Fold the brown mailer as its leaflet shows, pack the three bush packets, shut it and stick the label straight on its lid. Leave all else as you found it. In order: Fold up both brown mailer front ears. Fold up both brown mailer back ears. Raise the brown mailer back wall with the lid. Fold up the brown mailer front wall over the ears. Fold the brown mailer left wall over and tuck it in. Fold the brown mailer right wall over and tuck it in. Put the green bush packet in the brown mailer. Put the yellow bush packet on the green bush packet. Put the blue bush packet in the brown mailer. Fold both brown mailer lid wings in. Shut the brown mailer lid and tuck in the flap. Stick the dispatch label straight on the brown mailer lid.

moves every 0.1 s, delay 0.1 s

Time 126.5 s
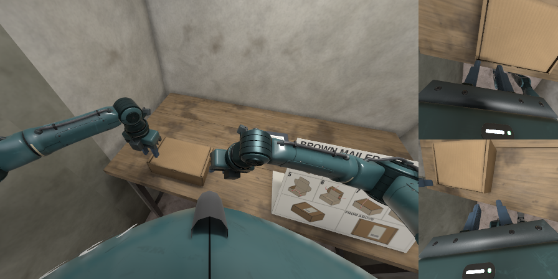C549 R508615317468590529595530509035e599579289 L447624341502600507596500471035e392563285 E500548

L500499500
Re500501504 Le499501501
Re499504505 Le498505501
R500499500e499507505 Le498508501
Re498508506 Le499508501
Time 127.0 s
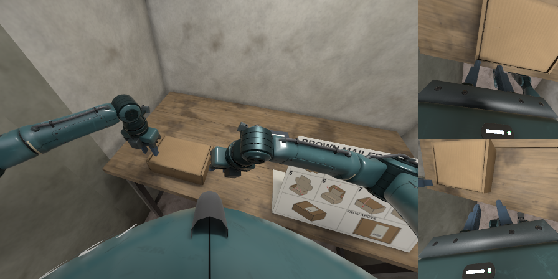C549 R508612317468590529595530509035e599576290 L447621341502600507596500471035e392561285 E500548

Re498510506 Le499510501
Re497511507 Le499512501
Re497512507 Le499513502
Re497512507 Le499513502
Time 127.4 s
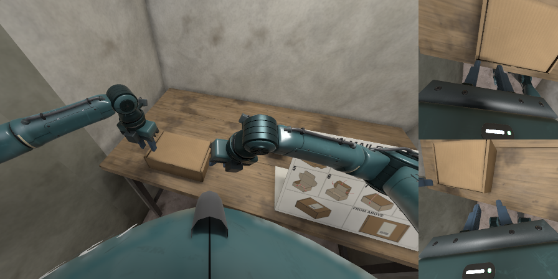C549 R508604318468590529595530509035e598573293 L447614341502600507596500471035e391558285 E500548

Re497511507 Le499512502
Re496511507 Le500513502
Re496511507 Le500513502
Re496510507 Le500513502
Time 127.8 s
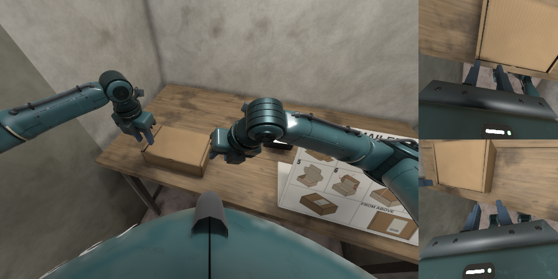C549 R508595318468590529595530509035e597569296 L447605341502600507596500471035e391555286 E500548

Re496509507 L500500501e500511502
Re497508506 Le500510502
R500501500e497507504 Le500508502
Re498505503 Le501507501
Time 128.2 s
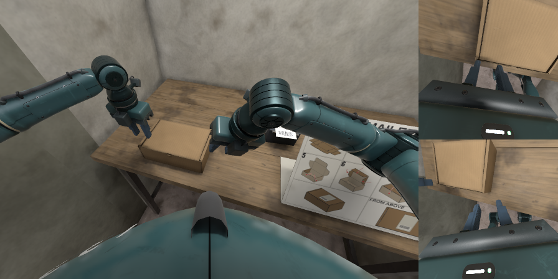C549 R508587317468590530595530509035e596565299 L447597341502600507596500471035e390552287 E500548

L500501500
R500501501e499502501 Le500503500
hold
hold
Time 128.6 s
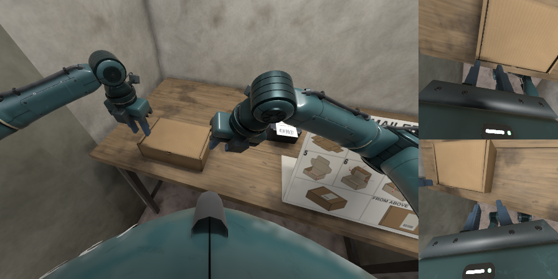C549 R508585318469590529595530509035e595564299 L447595341502600507596500471035e391551287 E500548

hold
hold
R504489510 L520498494507508502500
R508476521 L541496488515515504500
R511471525 L550496486519518505500
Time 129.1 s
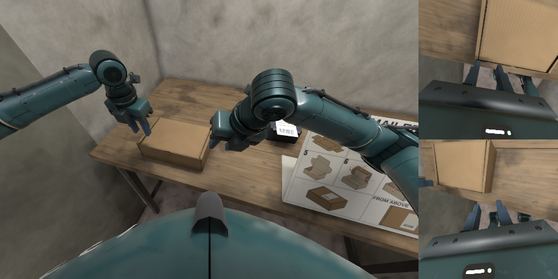C549 R509583319469590529595530509035e596564300 L450594340501599510594502467035e391552288 E500548

R510472526 L549498487518519505500
R509472526 L549500488518519505500
R509473524 L550502489518519505500e528503520
R506483514 L550503490518519506500
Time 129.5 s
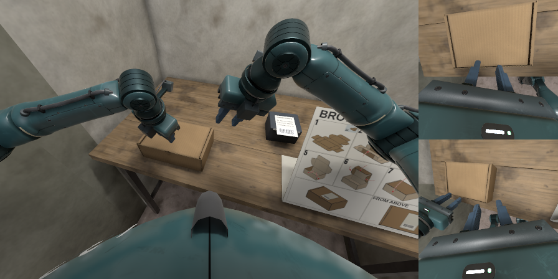C549 R513571330469590529595530509035e596556302 L471593335500593537581522446035e399554294 E500548

R502494505 L550503492518518505500
L550504493518518505500
L550505494518519505500
L550506497518519505500e539502513
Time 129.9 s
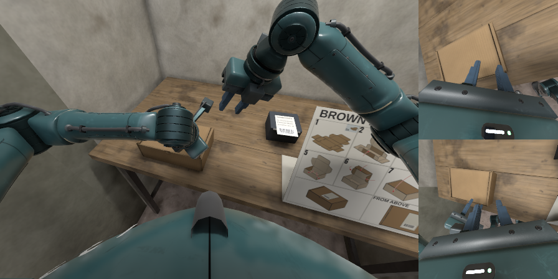C549 R514566334469590529595530509035e596554303 L493594331506580560561545435035e415556303 E500548

L550506499518519505500
L550505502518519506500
L550505505518518506500
L550504508518519505500e535496505
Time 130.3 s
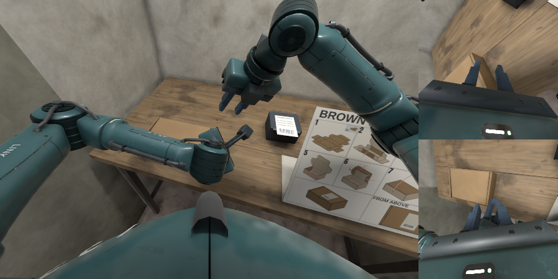C549 R514566334469590529595530509035e596554303 L514597331519562576538567436035e432557308 E500548

L549504510518519505500
L549503513518519505500
L548502515518519506500
L547501519518519506500e526493500
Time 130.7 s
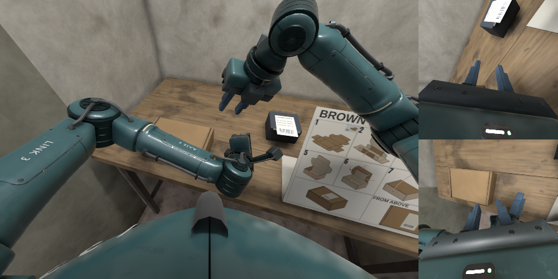C549 R514566334469590529595530509035e596554303 L536599335537542583515585450035e446556310 E500548

L546500521517519506500e525493499
L545499524517519506500e524494498
L541499524516518505500e522496497
L525499516510511503500
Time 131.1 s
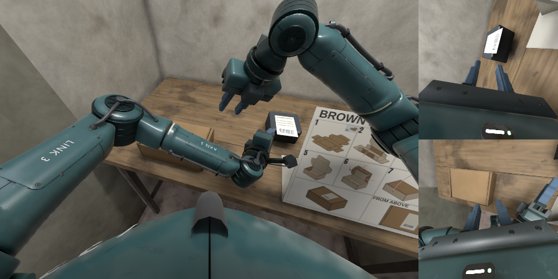C549 R514566334469590529595530509035e596554303 L557599344557525579495596473035e458554309 E500548

L508499506
L499499502500501500500
hold
hold
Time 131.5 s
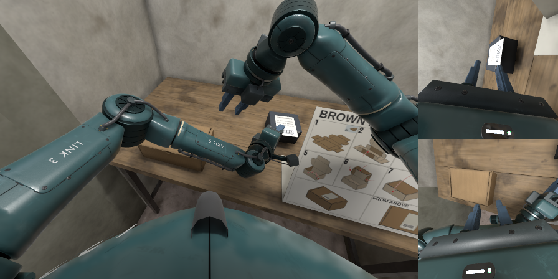C549 R514566334469590529595530509035e596554303 L563599348564520574490598483035e461553309 E500548

L500500500
hold
L501505501501500499500
L502515503503500498500
L504521506504500497500
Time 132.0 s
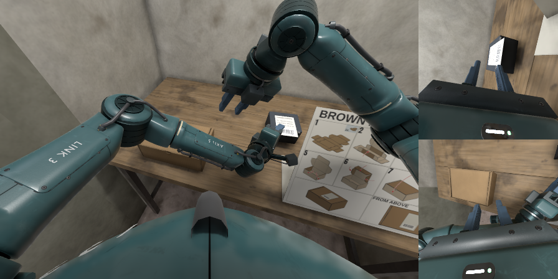C549 R514566334469590529595530509035e596554303 L563599348564519574490598483035e461554309 E500548

L506519508504500496500
L508514510504500496500e508525490
L510509512503500497500e509522490
L510505512503500497500
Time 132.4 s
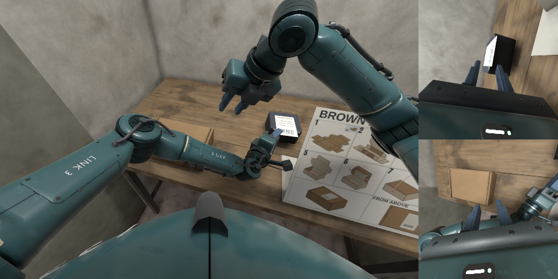C549 R514566334469590529595530509035e596554303 L566607352565511575495599489035e464565305 E500548

L509502511503500498500
L507502508
L505501506
L503500503500500499500
